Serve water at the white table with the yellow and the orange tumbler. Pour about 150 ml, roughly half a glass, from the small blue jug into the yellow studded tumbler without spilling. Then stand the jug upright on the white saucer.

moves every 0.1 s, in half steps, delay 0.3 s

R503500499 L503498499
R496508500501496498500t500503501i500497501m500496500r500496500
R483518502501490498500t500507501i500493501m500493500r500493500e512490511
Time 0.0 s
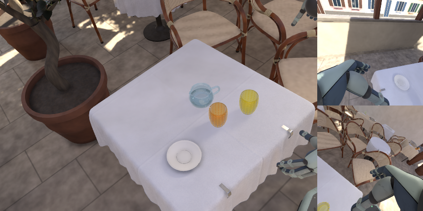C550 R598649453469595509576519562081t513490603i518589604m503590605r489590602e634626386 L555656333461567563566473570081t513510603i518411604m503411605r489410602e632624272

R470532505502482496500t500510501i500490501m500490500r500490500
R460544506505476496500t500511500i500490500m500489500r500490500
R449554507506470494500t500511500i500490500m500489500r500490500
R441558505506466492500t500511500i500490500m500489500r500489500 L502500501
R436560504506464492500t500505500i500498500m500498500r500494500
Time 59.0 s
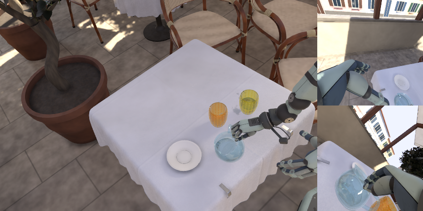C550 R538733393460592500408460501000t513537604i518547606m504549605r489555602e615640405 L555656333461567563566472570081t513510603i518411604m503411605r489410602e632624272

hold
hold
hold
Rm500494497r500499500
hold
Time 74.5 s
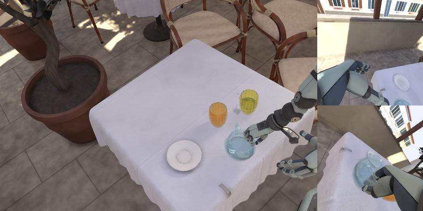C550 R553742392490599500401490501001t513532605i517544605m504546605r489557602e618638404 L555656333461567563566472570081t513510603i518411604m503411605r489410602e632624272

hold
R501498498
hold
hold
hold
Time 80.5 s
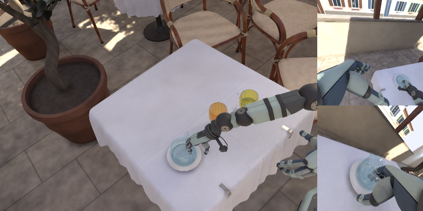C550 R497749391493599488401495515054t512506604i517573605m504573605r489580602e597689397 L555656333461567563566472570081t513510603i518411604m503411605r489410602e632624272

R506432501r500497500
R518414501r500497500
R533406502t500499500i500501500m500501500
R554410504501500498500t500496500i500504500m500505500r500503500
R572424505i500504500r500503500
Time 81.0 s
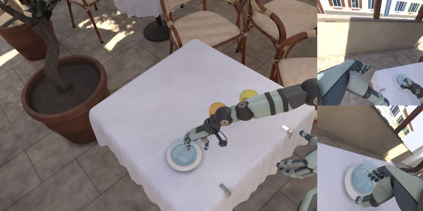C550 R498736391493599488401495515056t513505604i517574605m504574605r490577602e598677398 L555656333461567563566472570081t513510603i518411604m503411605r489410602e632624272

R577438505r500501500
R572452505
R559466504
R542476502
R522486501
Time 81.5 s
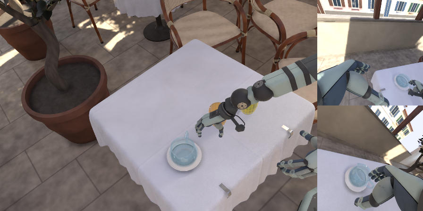C550 R514717392493599488401495515064t512501604i518578605m504578605r490579602e610648403 L555656333461567563566472570081t513510603i518411604m503411605r489410602e632624272

R509494500
hold
hold
hold
hold
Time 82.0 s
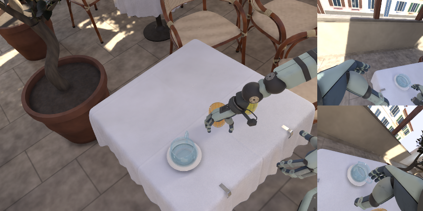C550 R520714392493599488401495515064t512501604i518578605m504578605r490578602e614642405 L555656333461567563566472570081t513510603i518411604m503411605r489410602e632624272

hold
hold
hold
hold
hold
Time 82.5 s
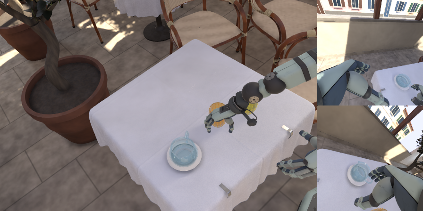C550 R520714392494599488401495515064t512501604i518578605m504578605r490578602e614642405 L555656333461567563566472570081t513510603i518411604m503411605r489410602e632624272

hold
hold
hold
hold
hold
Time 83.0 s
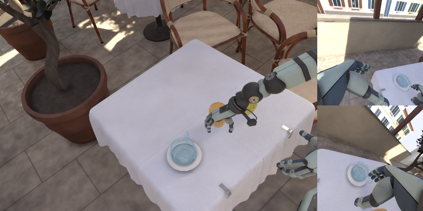C550 R519714392494599488401495515064t512501604i518578605m504578605r490578602e614642405 L555656333461567563566472570081t513510603i518411604m503411605r489410602e632624272

hold
hold
hold
hold
hold
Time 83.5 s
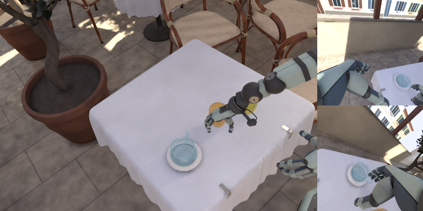C550 R519714392494599488401495515064t512501604i518578605m504578605r490578602e614642405 L555656333461567563566472570081t513510603i518411604m503411605r489410602e632624272

done
